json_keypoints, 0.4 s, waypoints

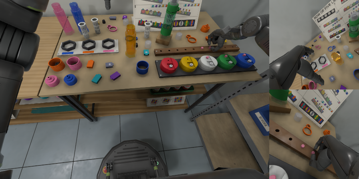R 633 -498 821, 6 0 -100, 100 0 6, 9, tips 17 30 106, 18 65 108, 7 43 74, -10 40 66, -22 39 59. L 604 26 1077, 0 0 -100, -100 0 0, 96, tips 15 12 123, 21 -106 124, 4 -106 125, -13 -107 122, -28 -104 102. Base. Camera 159 -11 1234, 50 -7 -86, -10 -99 2
{"right": {"points": [626.0, -497.7, 940.8, 618.7, -498.3, 820.2, 647.2, -498.1, 821.8], "thumb": [17.2, 30.3, 106.2], "index": [17.7, 64.5, 108.1], "middle": [6.7, 43.2, 74.3], "ring": [-9.5, 40.2, 66.0], "little": [-21.6, 39.3, 59.3]}, "left": {"points": [604.4, 25.9, 1197.3, 546.2, 26.1, 1077.4, 662.2, 26.1, 1077.2], "thumb": [15.0, 12.0, 123.1], "index": [21.1, -105.6, 124.2], "middle": [4.0, -106.2, 125.3], "ring": [-12.6, -106.9, 121.5], "little": [-28.2, -104.4, 102.2]}, "base": [0.0, 0.0, 0.000]}

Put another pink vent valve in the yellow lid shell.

{"right": {"points": [625.2, -497.3, 932.3, 618.5, -497.9, 811.6, 647.6, -498.0, 813.5], "thumb": [17.1, 30.2, 106.2], "middle": [6.7, 43.2, 74.4], "ring": [-9.5, 40.2, 65.7], "little": [-21.5, 39.3, 59.4]}, "left": {"points": [604.4, 26.0, 1197.2, 546.2, 26.2, 1077.3, 662.2, 26.2, 1077.1]}, "base": [0.0, -0.2, 0.000]}
